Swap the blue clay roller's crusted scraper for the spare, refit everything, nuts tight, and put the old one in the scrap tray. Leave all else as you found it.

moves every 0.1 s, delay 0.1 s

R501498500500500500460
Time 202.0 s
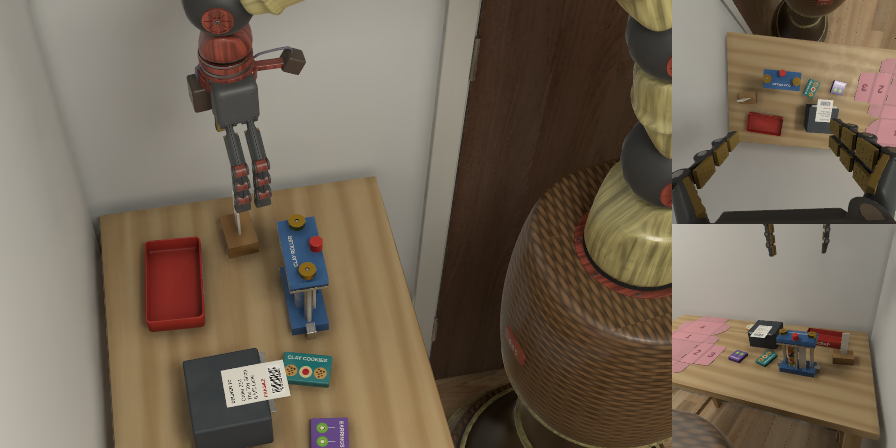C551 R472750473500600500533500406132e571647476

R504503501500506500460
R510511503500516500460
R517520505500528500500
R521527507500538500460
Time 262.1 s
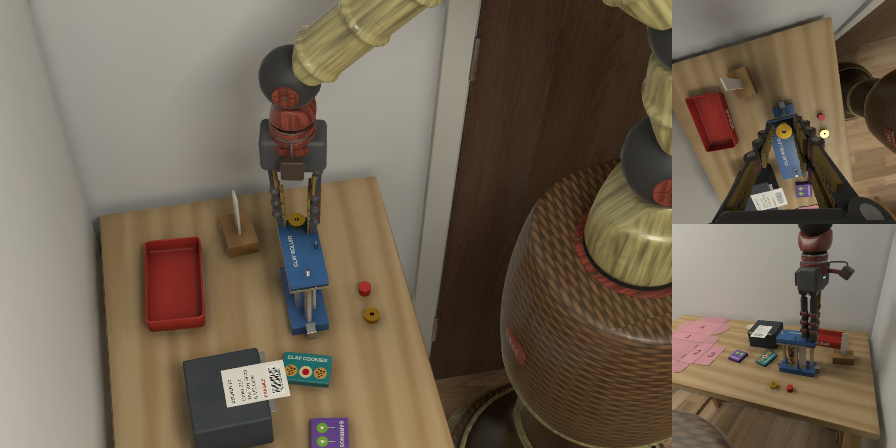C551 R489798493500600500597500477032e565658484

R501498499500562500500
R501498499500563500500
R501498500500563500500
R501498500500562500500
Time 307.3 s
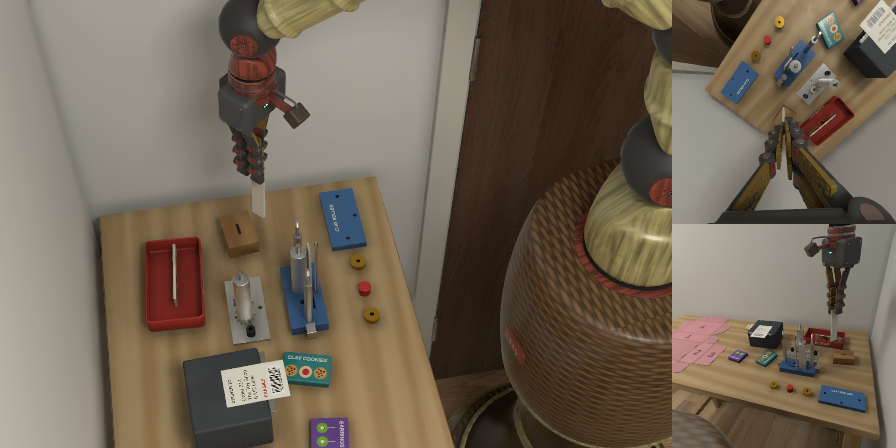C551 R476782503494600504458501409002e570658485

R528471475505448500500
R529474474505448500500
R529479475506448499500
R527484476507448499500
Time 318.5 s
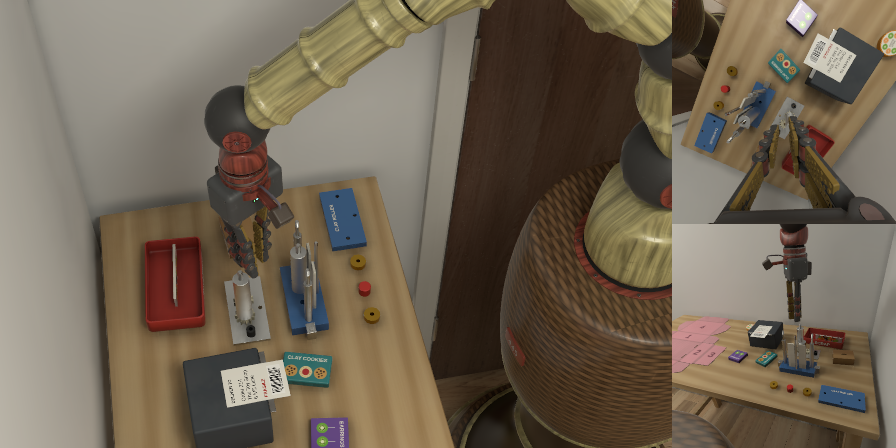C551 R472796471501600500415500447016e556665475

R491501499500544500500
R494502499501537500500
R496504499501523501500
R496505499500510501500
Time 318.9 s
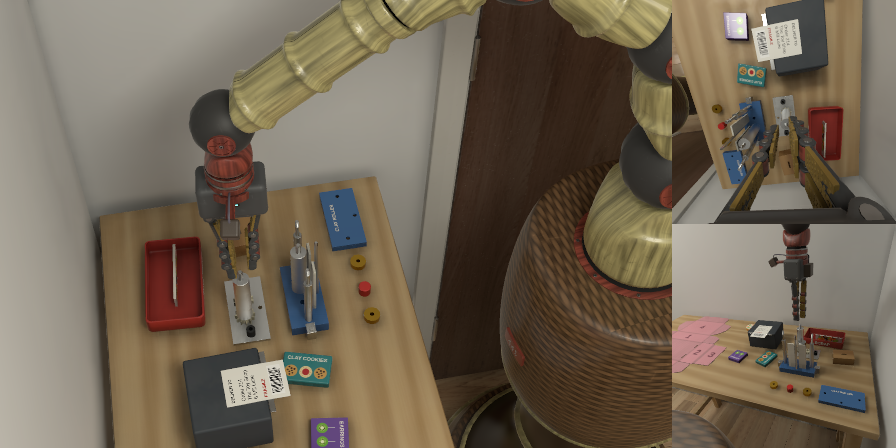C551 R469798471501600500400501496016e553667475

R498504499
hold
R501499500500500500500
hold
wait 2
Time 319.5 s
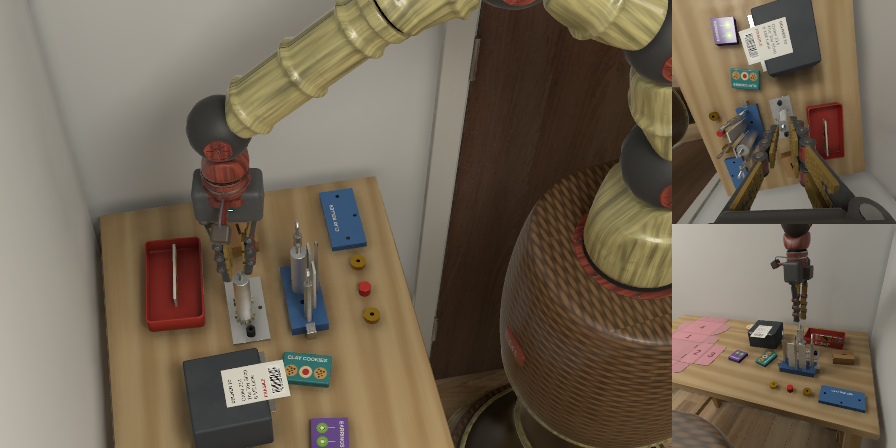C551 R468799471500600500400500499016e552668475

hold
R502508500
R502517500
R502519500
R500512500500500501484
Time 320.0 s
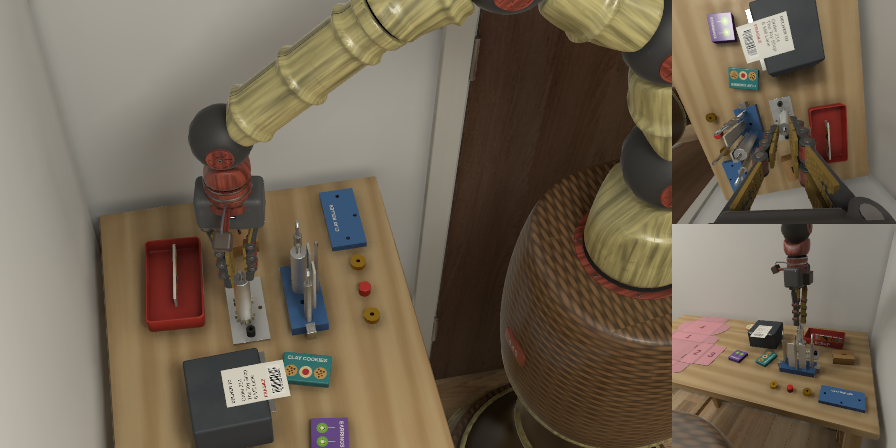C551 R468805471501600500400501499016e550670475

R501505500
hold
hold
hold
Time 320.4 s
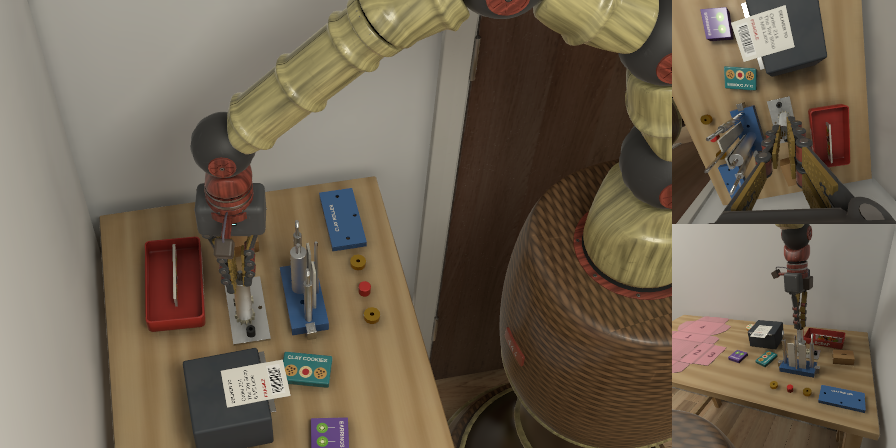C551 R468807471500600500400500499007e549671475

hold
hold
hold
hold
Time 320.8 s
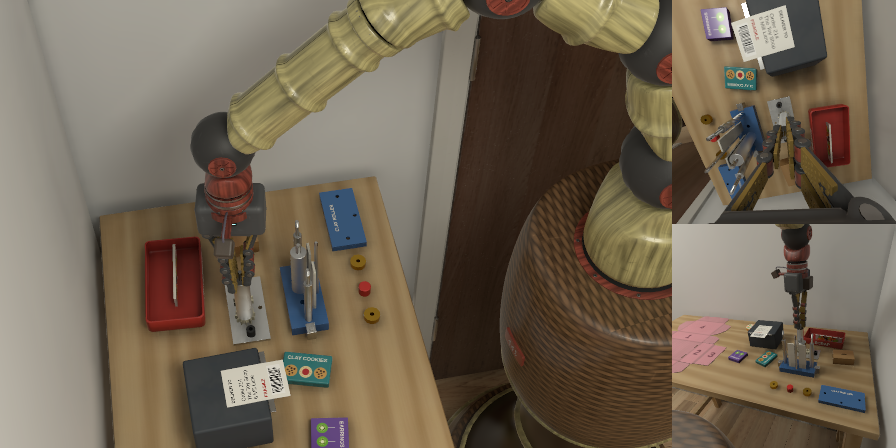C551 R468807471500600500400500499007e549671475

hold
R501497500
hold
hold
hold
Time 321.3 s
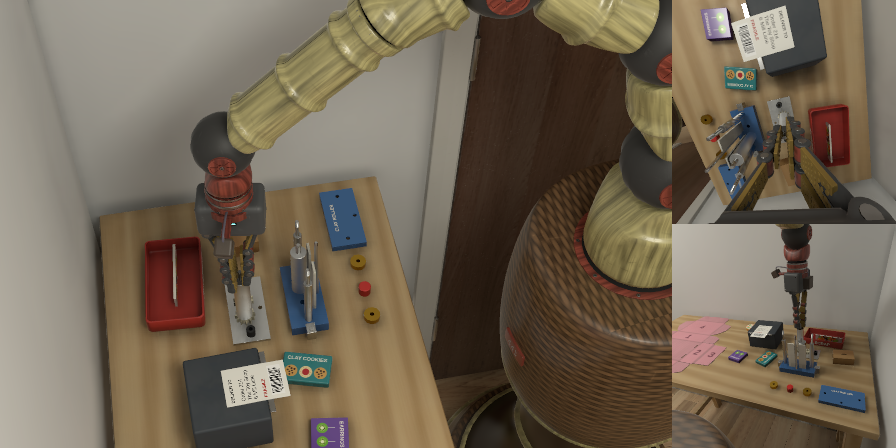C551 R468807471500600500400500499006e549670475

R501495500
R501492500
R501491500
R502491500
R501489500
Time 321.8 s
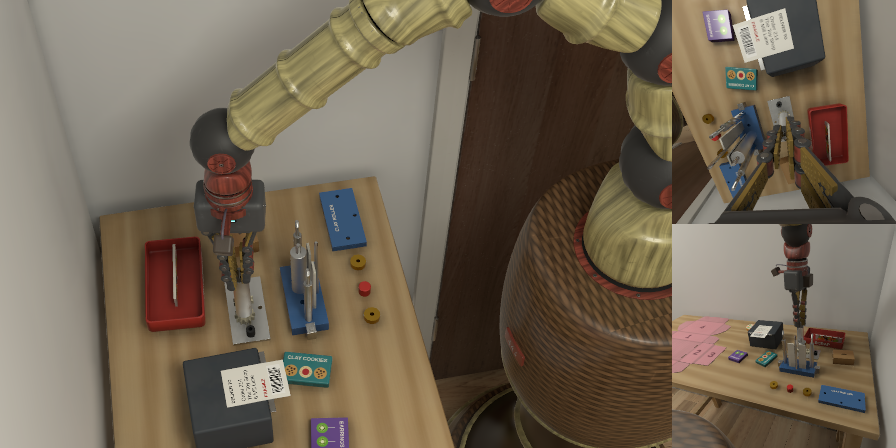C551 R468804471500600500400500499006e550669475

R502487500
R510485502
R521485504
R535487507
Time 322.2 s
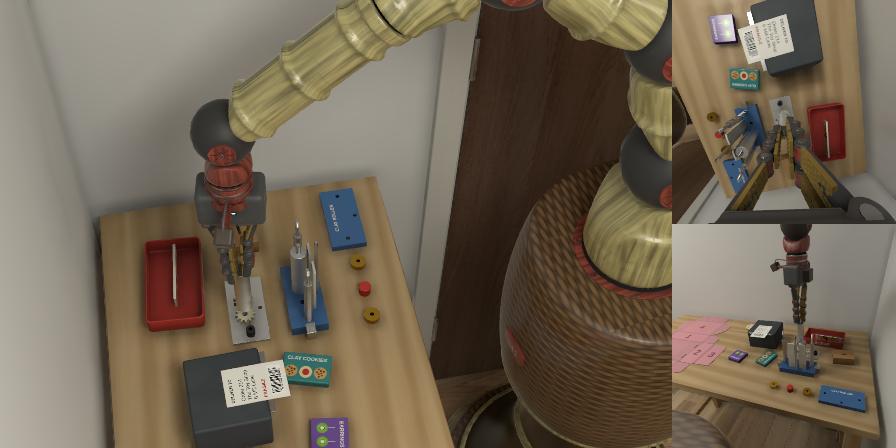C551 R470800471500600500400500499006e556665475

R543492509500499499500
R540497508
R531501506
R520504504
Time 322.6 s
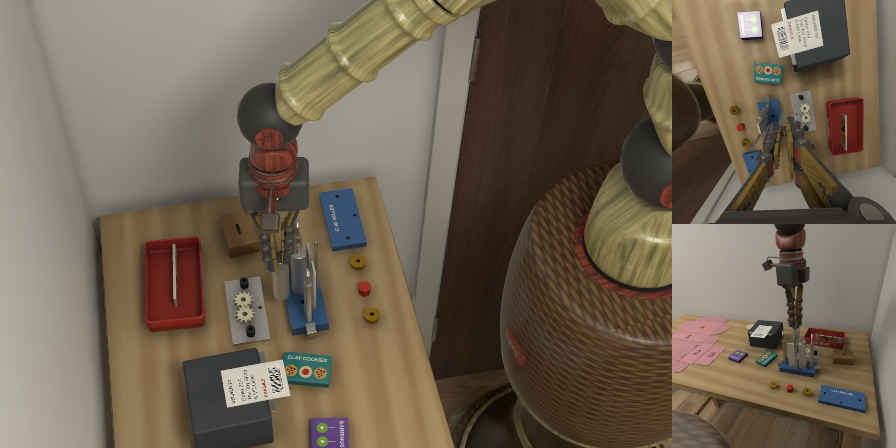C551 R486797475500600499400500498006e566660477

R513504502
R507505501
R503504501
hold
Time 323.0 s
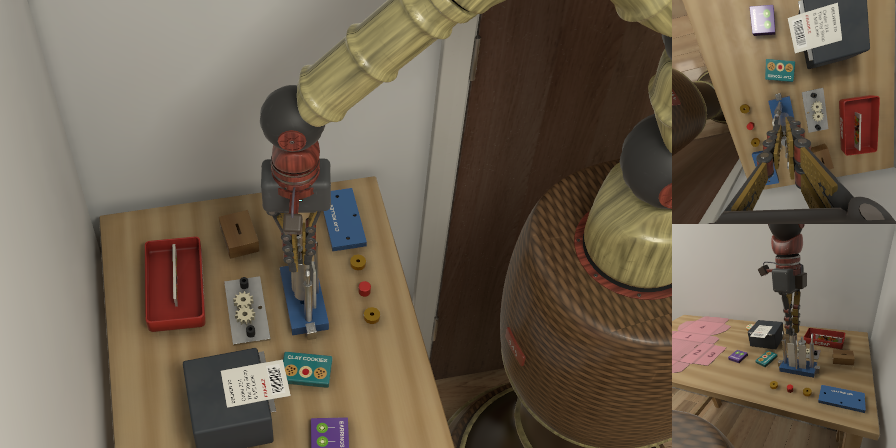C551 R491800475501600500400501498006e567660477

R501499500
hold
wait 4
R500499500
R501500500
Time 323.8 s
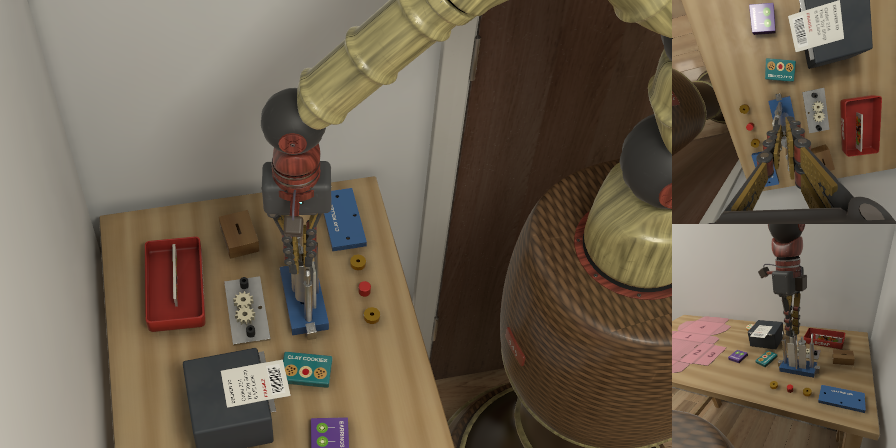C551 R491801475500600500400500498006e567660477

R501501500
R501501500
R501502501
R501503501
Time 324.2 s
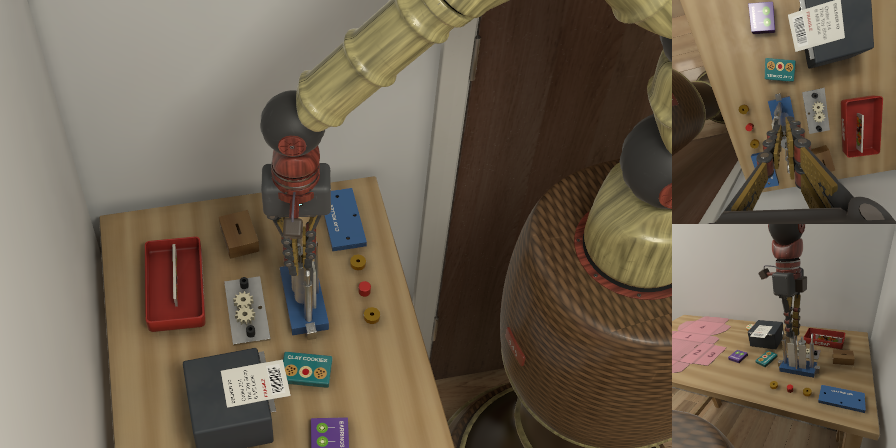C551 R490802475501600500400501498006e566661477

R501503500
R501503500
R501503500
R501503500
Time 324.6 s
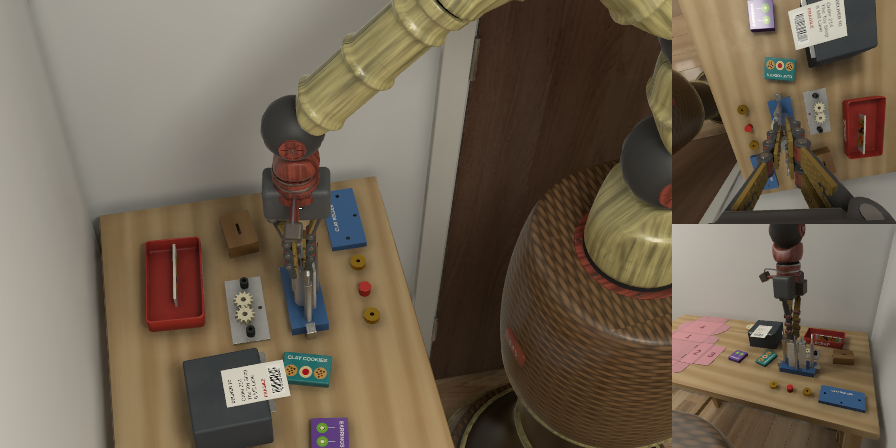C551 R490804476501600500400501498006e565662477

R501502500
hold
hold
hold
R502498500500500501510
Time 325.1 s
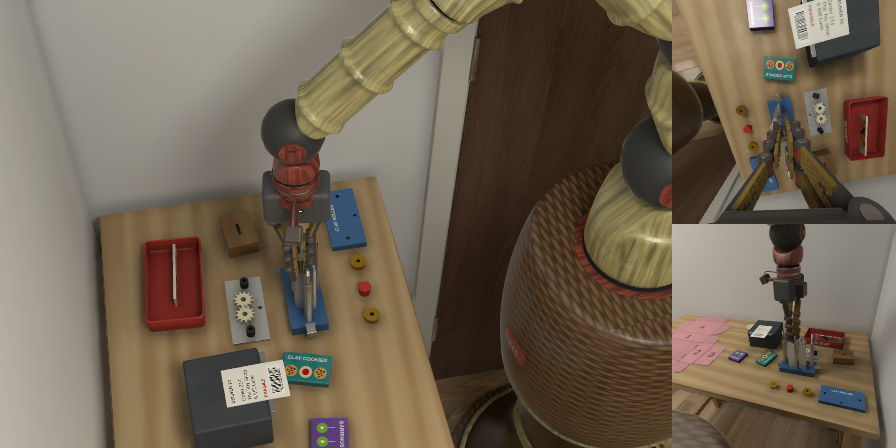C551 R490805476500600500400500498006e564662477

hold
R501498500
hold
hold
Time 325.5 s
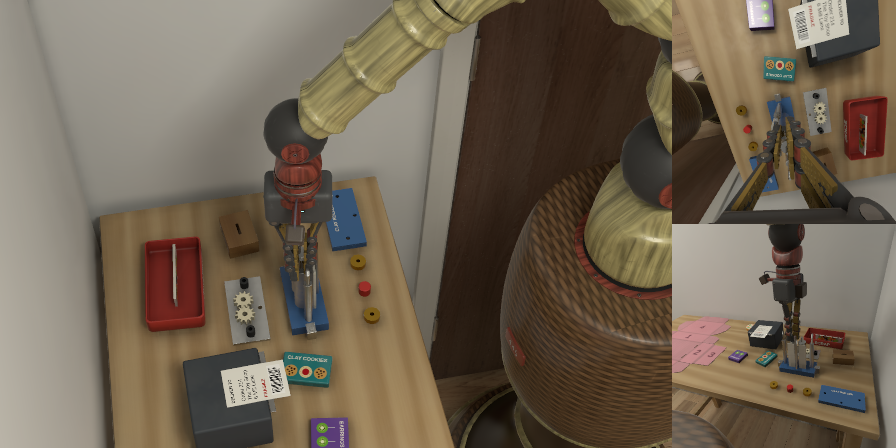C551 R491805475500600500400500498010e565662477

hold
hold
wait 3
R501487500500500500540
R498477500500500500540
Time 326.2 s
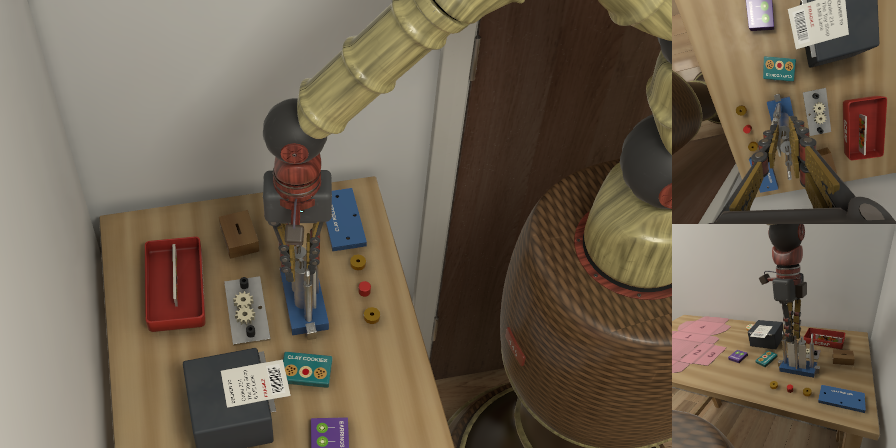C551 R491805475500600500400500498017e565661477

R488477501500497500540
R478486501500495500540
R470492501500494499540
R468495501501493500540
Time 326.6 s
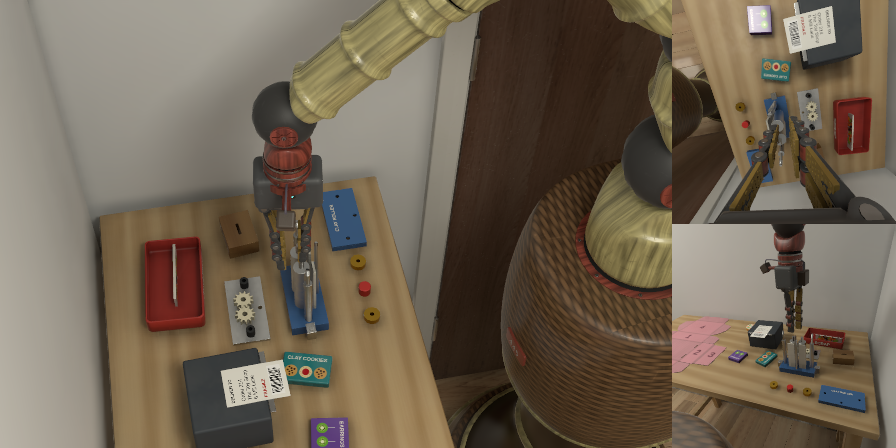C551 R484798476500600500400500493022e563661477

R474509501500494500540
R482525501500496501538
R487540501500497501500
R488546500500497501500
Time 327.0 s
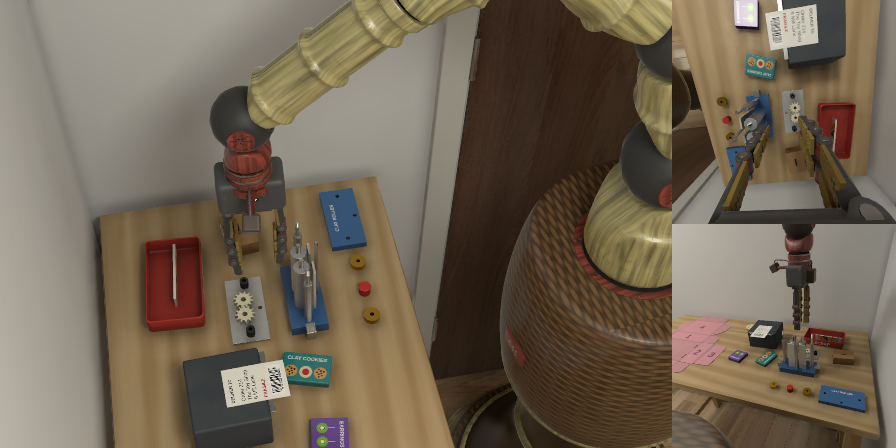C551 R473804476500600500401500485056e552669477

R490546500500497501500
R492541500500498501500
R496528500500499501500
R500517500
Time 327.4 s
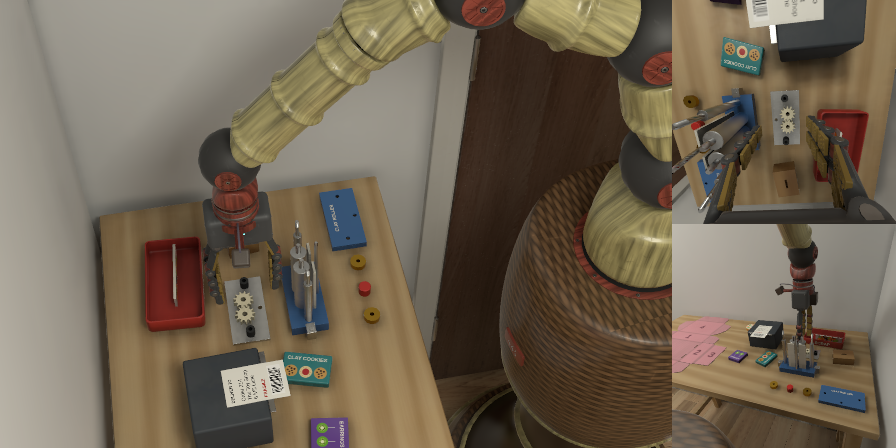C551 R469823476501600500402501482071e541679477

R501506500
hold
hold
hold
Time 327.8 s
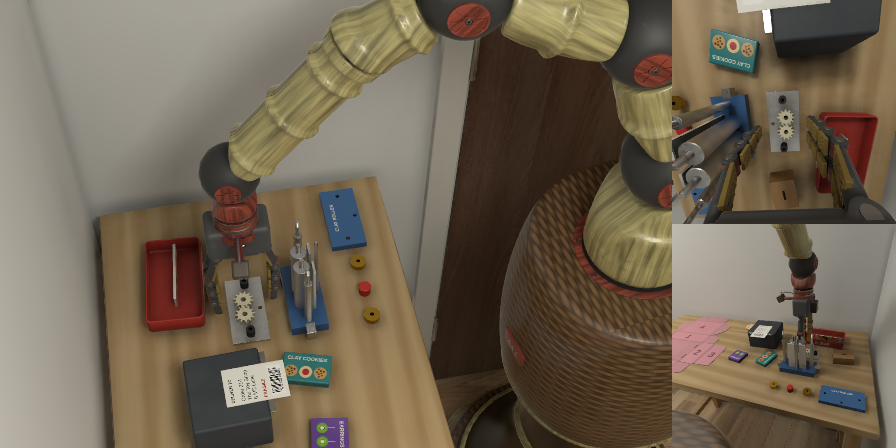C551 R468826476500600500402500482071e541680477

hold
R501510500
R502520500
R502522500
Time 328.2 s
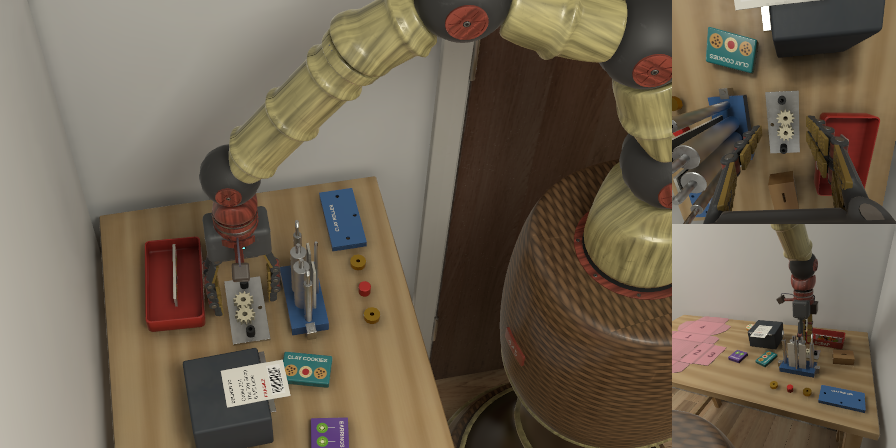C551 R469830476500600500402500482071e538683477

R500513500500500501474
R501505500
hold
R501499500500500500500
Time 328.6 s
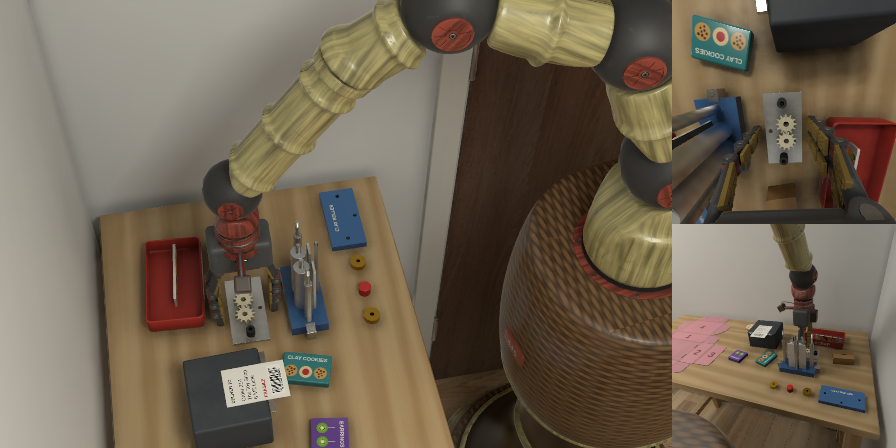C551 R469834476500600500402500482071e537685477

hold
R501499499
hold
hold
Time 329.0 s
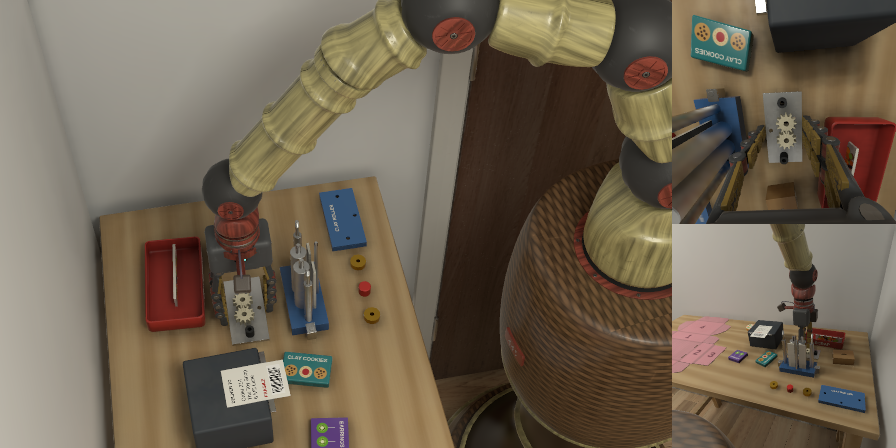C551 R468834476500600500402500482057e537685477

hold
R502488500
R502476500
R500460500
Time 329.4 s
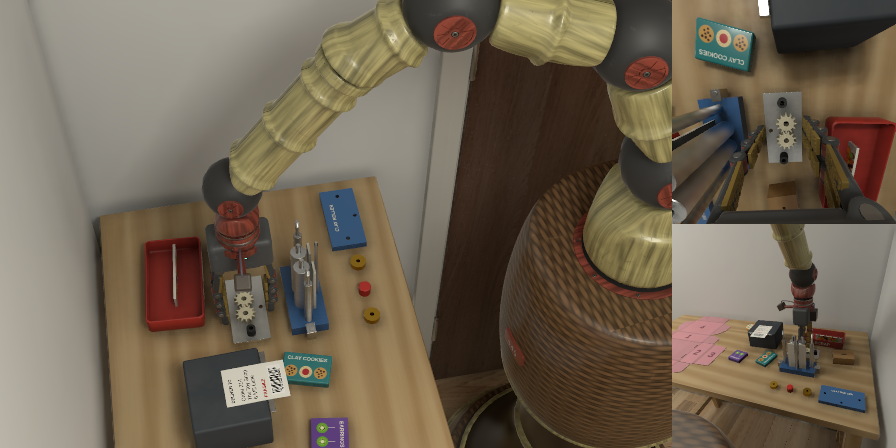C551 R468830476500600500402500482057e539682477

R502452500
R502447500
R505448500
R514453502
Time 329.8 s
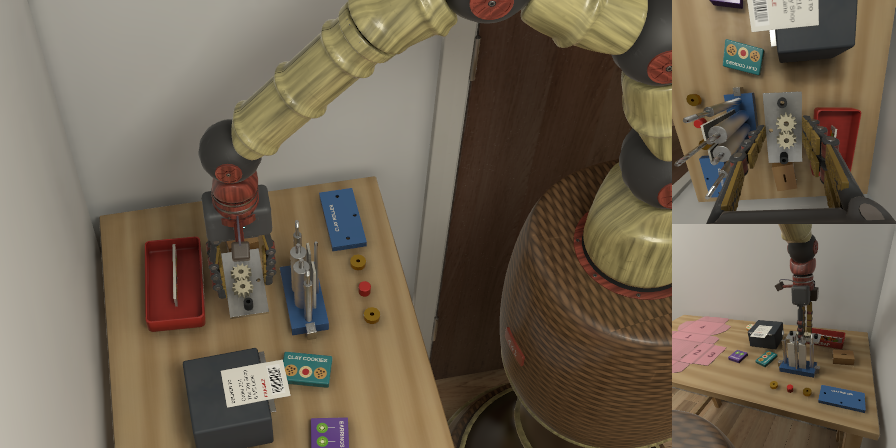C551 R469810476499600500402499482057e549671477

R524458505
R534463508500499500500
R538469509
R538482508500499499500
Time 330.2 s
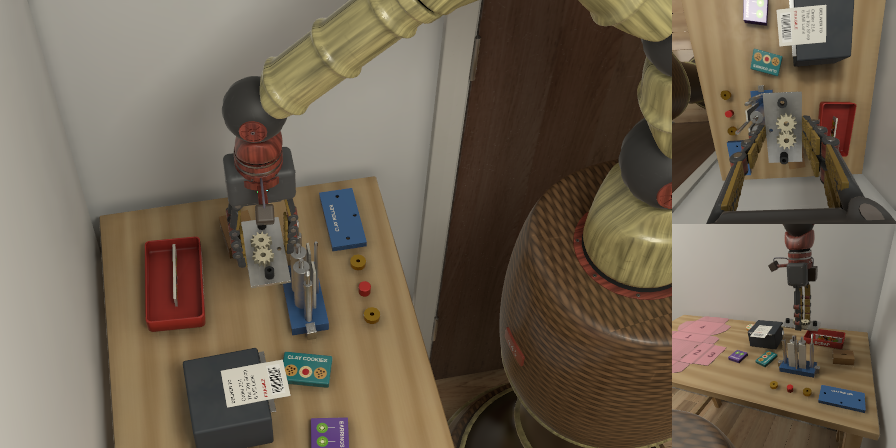C551 R482795479498600500402498481057e565660478

R532493506
R521503504
R510506502
hold
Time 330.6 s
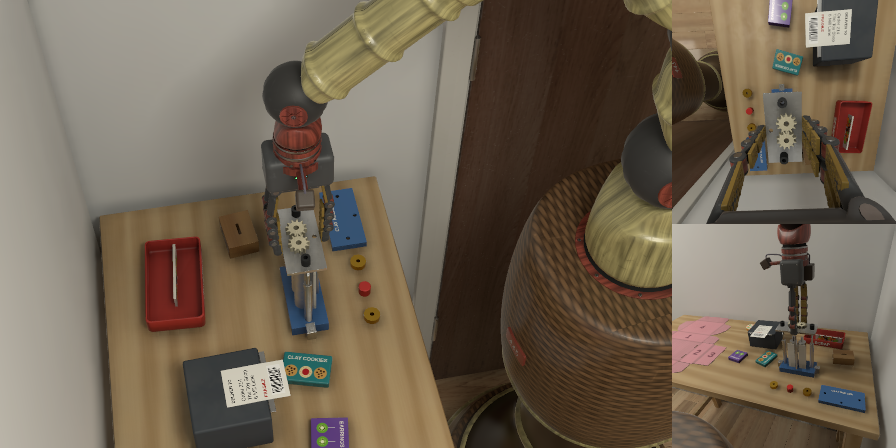C551 R491795481500600500402500480057e570658479

hold
R502498501
hold
hold
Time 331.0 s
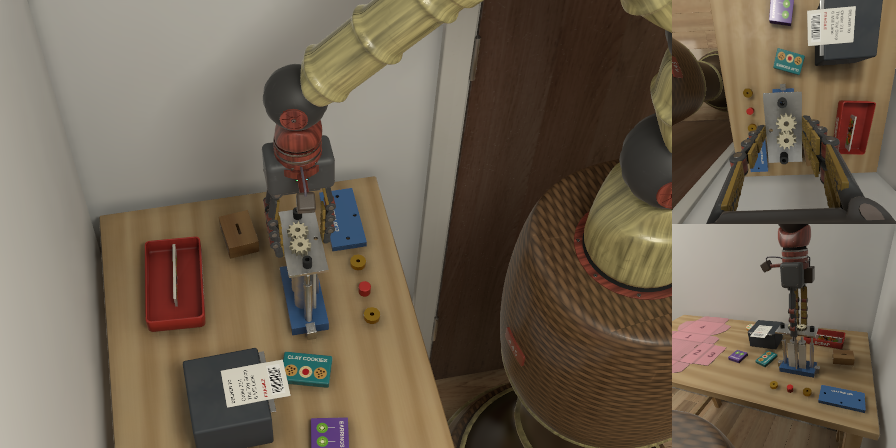C551 R491796481500600500402500480057e570658479

hold
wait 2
R501500500
R501502500
R501504500
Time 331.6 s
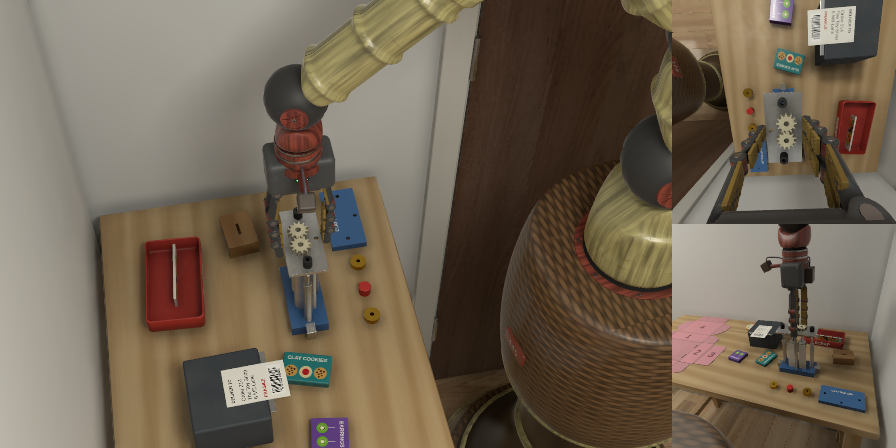C551 R491796481500600500402500480057e570658479

R501504500
R501504500
R501503500
R501503500
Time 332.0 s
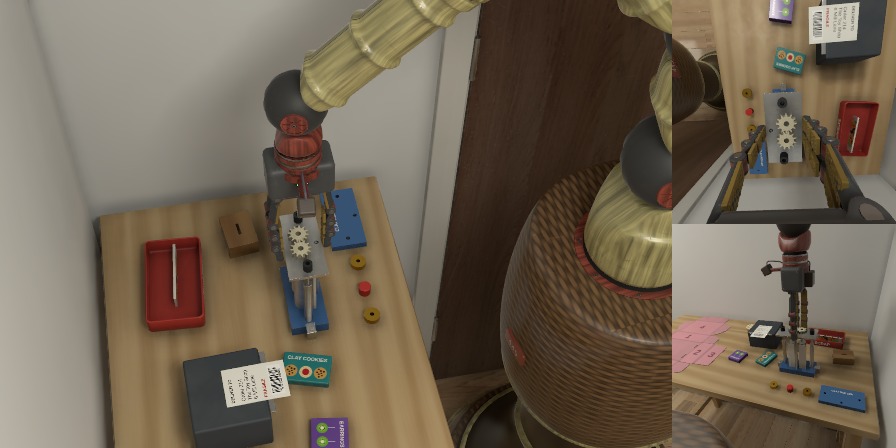C551 R491799481500600500402500480057e568659479

R501504500
R501504500
R501504500
R501504500
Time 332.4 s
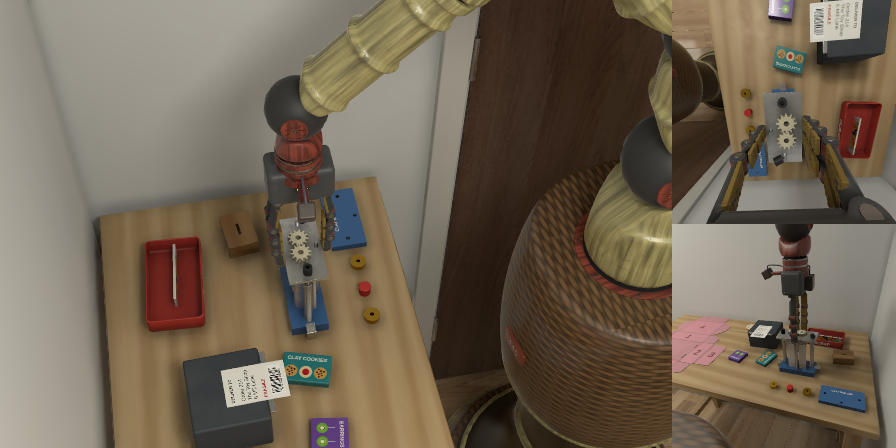C551 R491801481500600500402500480057e567660479

R501504500
R501504500
R501504500
R502504500
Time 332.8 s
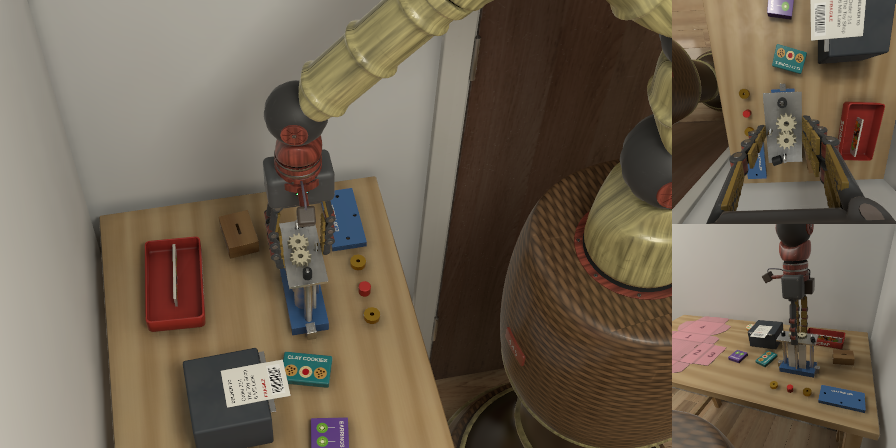C551 R491803481500600500402500480057e566661479

R501504500
R501503500
R501501500
hold
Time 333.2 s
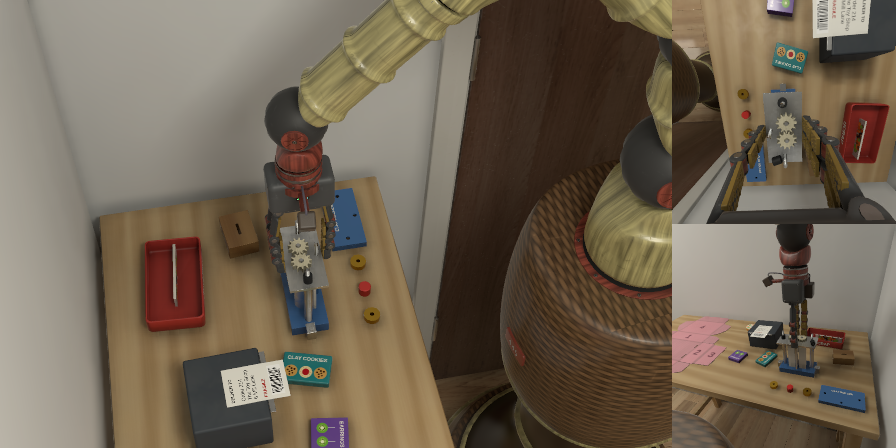C551 R491806481500600500402500480057e565662479

hold
R501500500500499500515
hold
hold
hold
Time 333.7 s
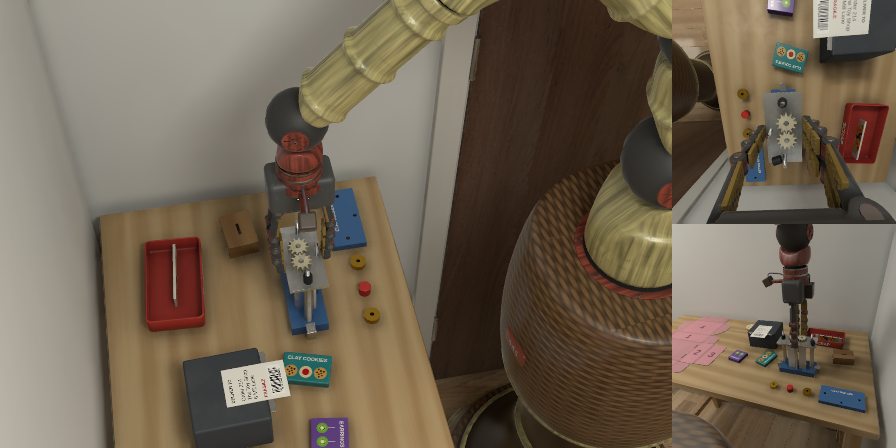C551 R491806481500600500402500480057e565662479

hold
R501499500
hold
hold
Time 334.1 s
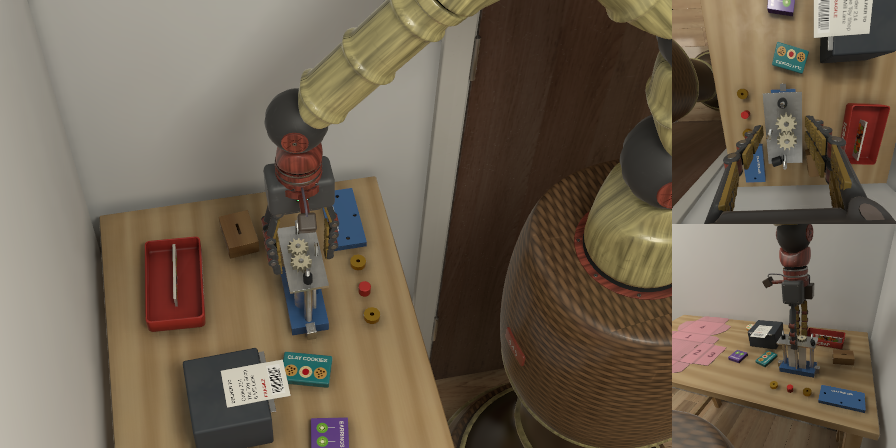C551 R491806481500600500402500479072e564662479

hold
hold
R501484500
R501470500
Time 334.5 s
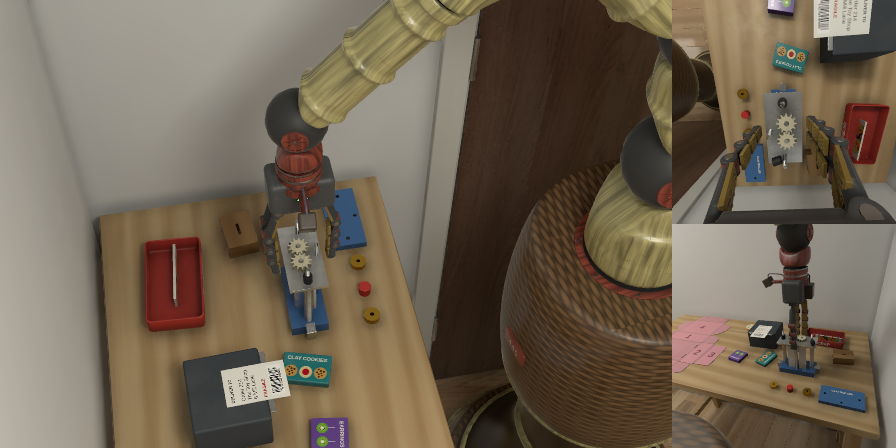C551 R491804481500600500402500479072e565661479

R502463501500501501500
R504468502500502501500
R502480502
R500492501
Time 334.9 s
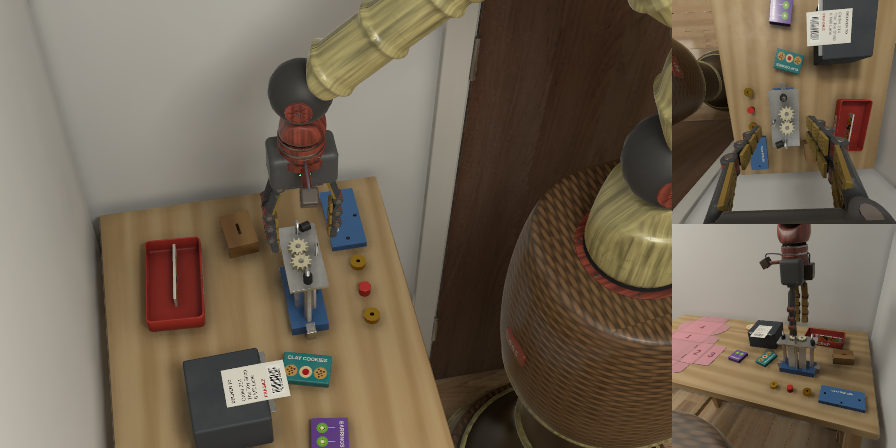C551 R492791482498600500402498481072e573656479

hold
R500499501499502501460
R502497502496507506460
R504495504494511510460
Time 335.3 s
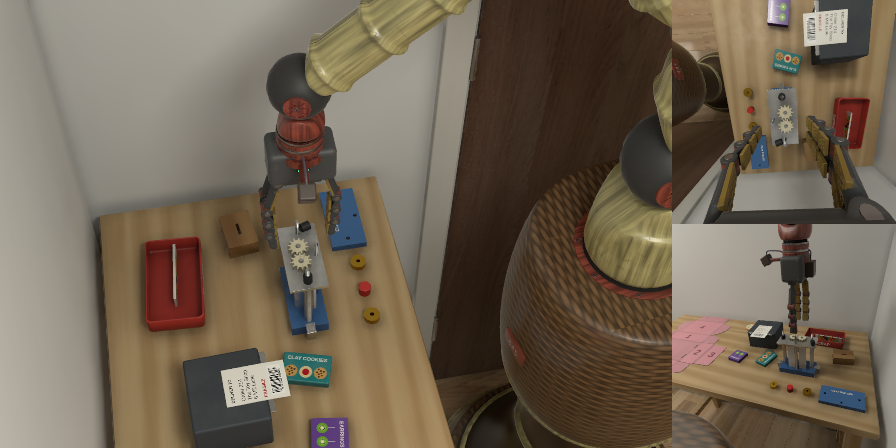C551 R491792482495600498401495485072e575655480

R505495506492513511500
R504496507492514511462
R503498507491514511500
R503499506490514511500
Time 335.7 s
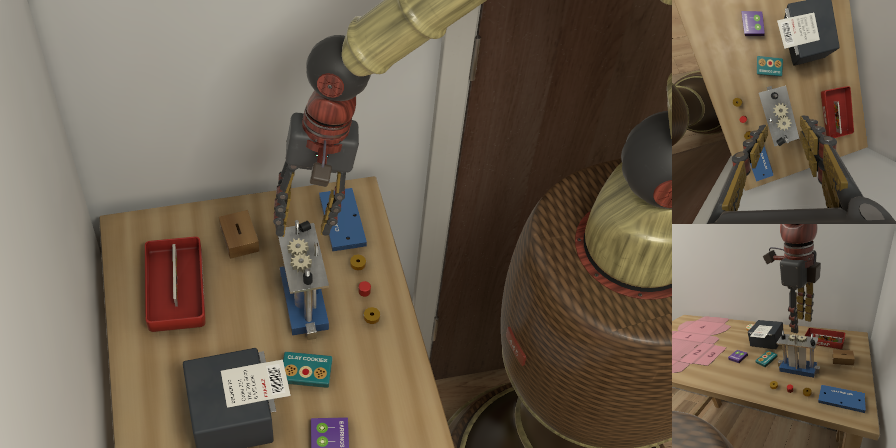C551 R492791485478597489402479506044e584654482

R504498506490513510500
R504498507489513510500
R504498508489513510500
R504498508488513509500
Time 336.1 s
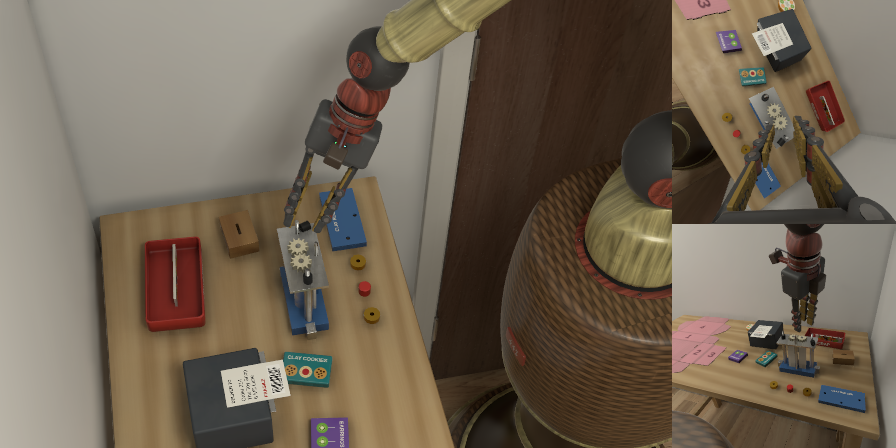C551 R494791488462590480410468529030e593655483

R504498507487513509500
R504499507487512509500
R504500507486512509500
R504500507486512508500
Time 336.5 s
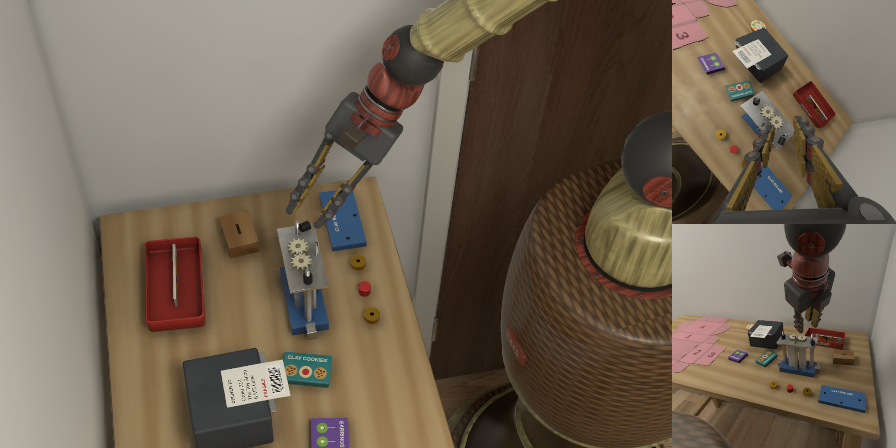C551 R495791491447579471421465550030e600662483

R504500507485511508500
R503500507485510508500
R503501507485510508500
R503501507484510507500
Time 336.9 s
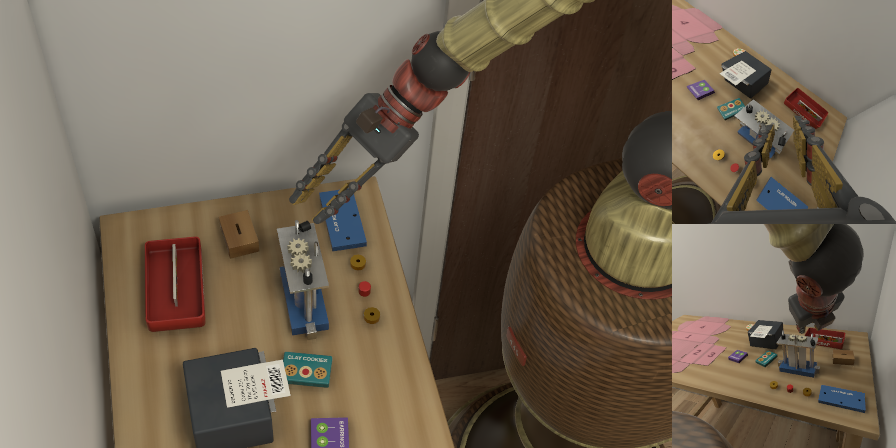C551 R496791493435568465431469566030e602667484

R500498501500500500500
hold
hold
R502500501500501500500
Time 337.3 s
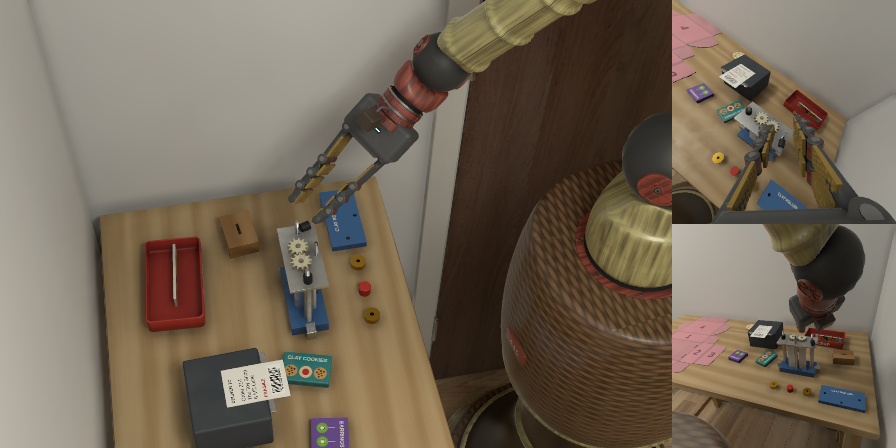C551 R496791493436568465431469566030e602667484

hold
hold
hold
hold
R501498501
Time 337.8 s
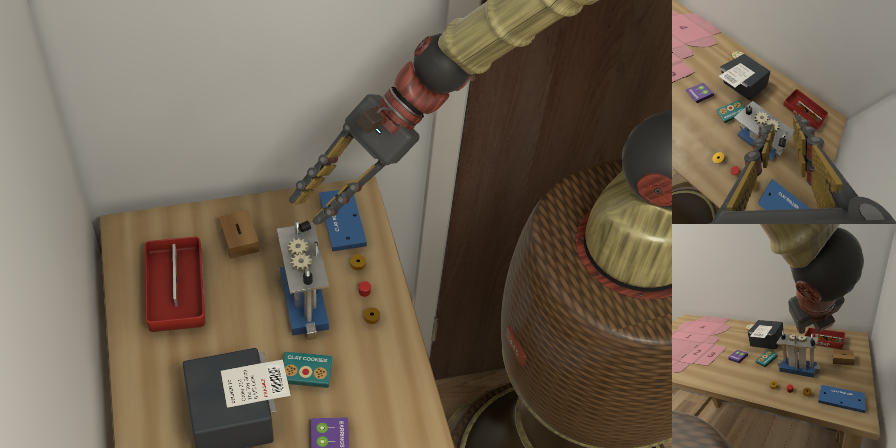C551 R496792493435568465432469566030e602668484

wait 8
R502498501506497497500
R502499501511494495500
R501498500508495496500
R501499500503498499500
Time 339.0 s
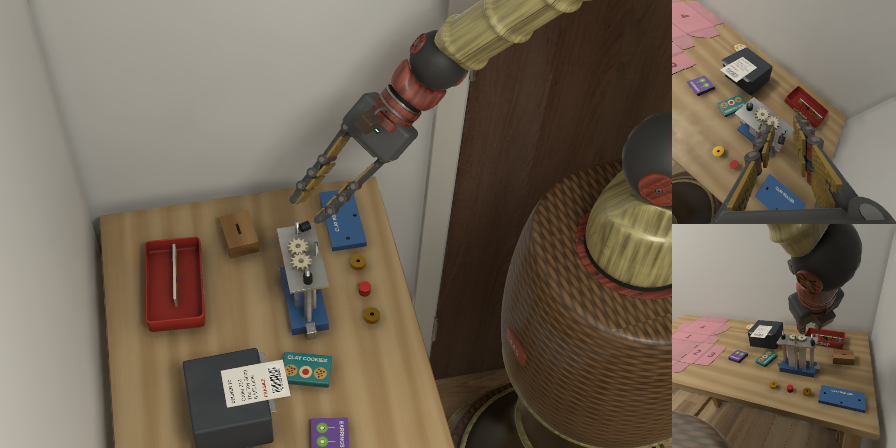C551 R496792493440574468427466560030e602665484

hold
hold
hold
hold
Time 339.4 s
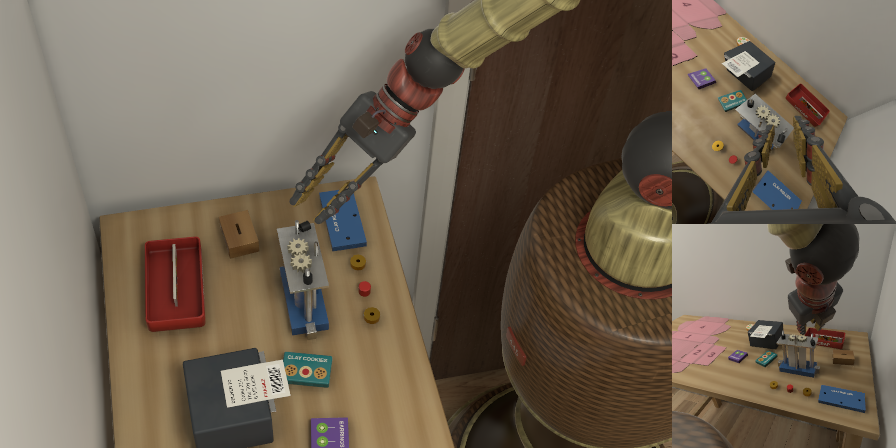C551 R496792493440574469427466559030e602665484

Re496499502
R501499500e495497502
Re494496503
Re493496503
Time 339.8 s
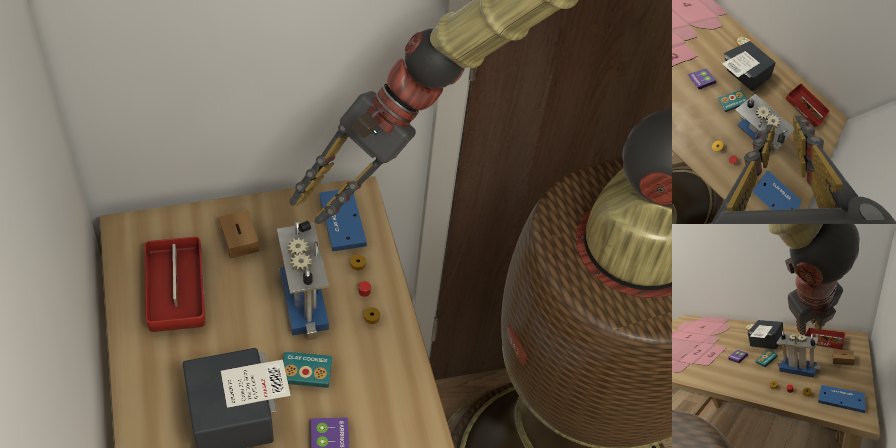C551 R496792493440574469427466559030e601664484

Re494496503
Re495497503
Re496498502
R501499500
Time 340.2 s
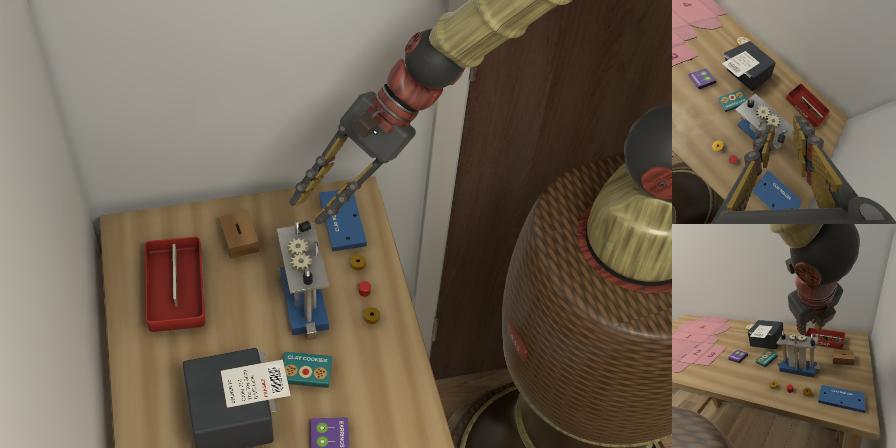C551 R496792493440574469427466559030e599662485

Re498500501
Re498500501
hold
hold
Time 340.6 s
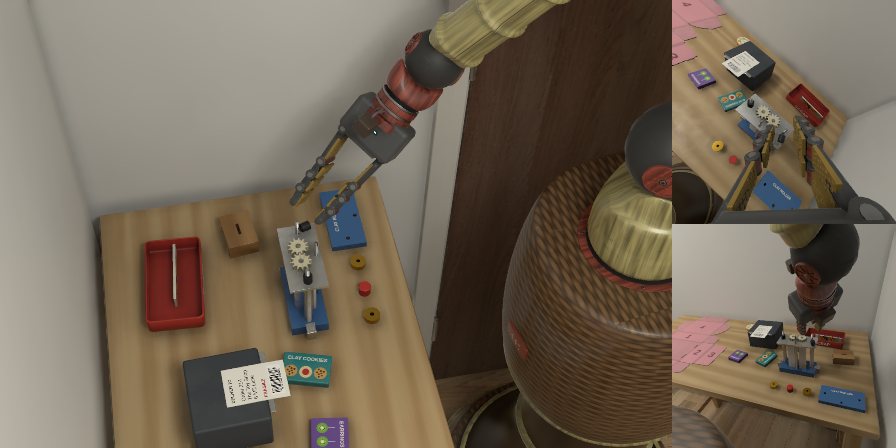C551 R496792493440574469427466559030e598662485

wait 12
R501497500
R501493500e499495500
R501486500e499488500
R501479500e499481500
R501474500e500477500
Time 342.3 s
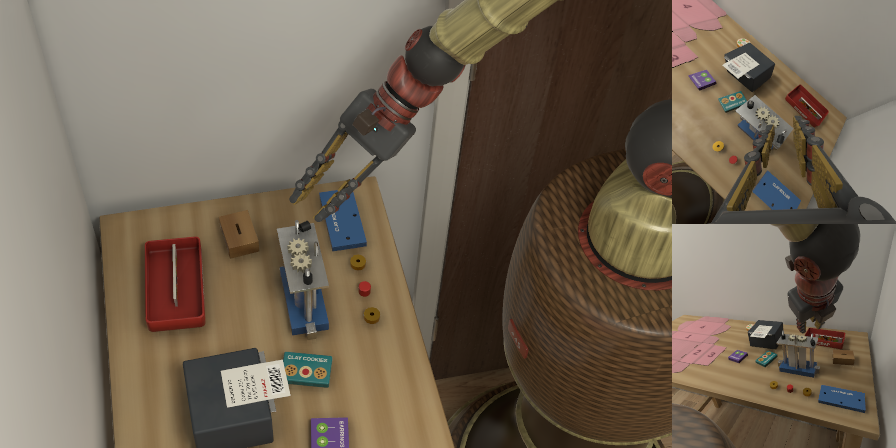C551 R496788493440574469427466559030e599657485

R501472500e500475500
R501473500e500476500
R501476500e499478500
R501478500e498479501
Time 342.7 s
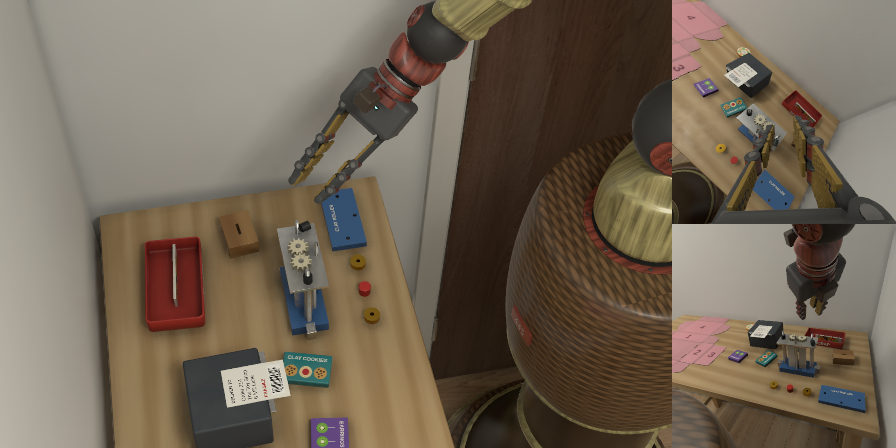C551 R496777493440574469427466559030e599647485

R501477500e499478501
R501476500e499478500
R502476500e499478500
R502477500e499478501
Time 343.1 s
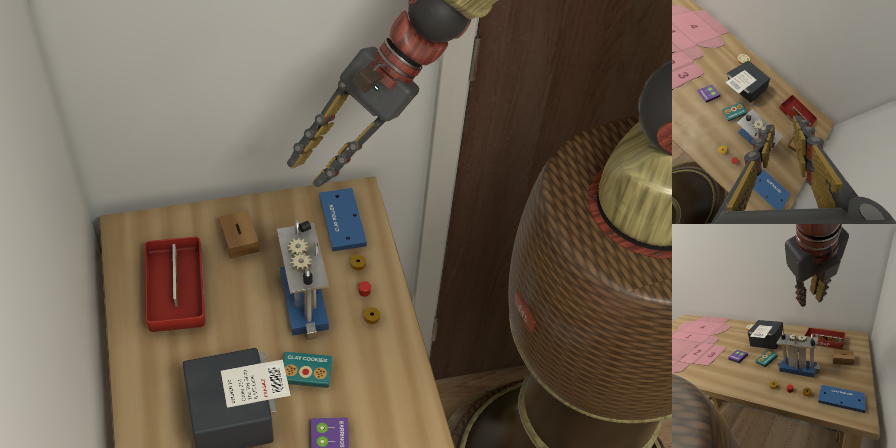C551 R496768493440574469427466559030e599638485

R501477500e498479501
R501481500e497481501
R501486500e496485502
Re496493502
